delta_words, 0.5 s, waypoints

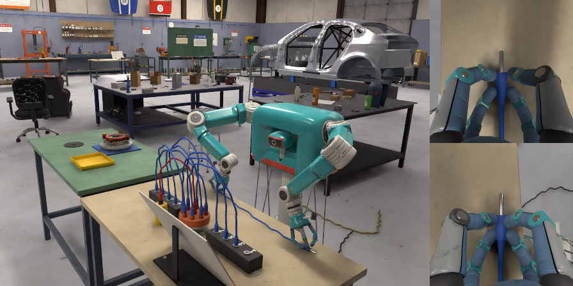R 23 784 1850, -29 85 44, 92 37 -11, 19, tips 0 -16 119, 13 0 118, 0 16 120, -17 0 120. L 379 782 1284, 31 85 -42, -21 -37 -90, 24, tips 0 20 122, 17 0 121, 0 -18 121, -18 0 121. Base. Camera 803, 1 28 96, 100 -2 0

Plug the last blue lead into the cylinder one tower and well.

R left 1 down 1 near 1 tipaway 0 open 18t500495504i509500505m500508504r493500504 L down 5 near 1 tipaway 0 open 13t500502502i504500503m500493504r493500503
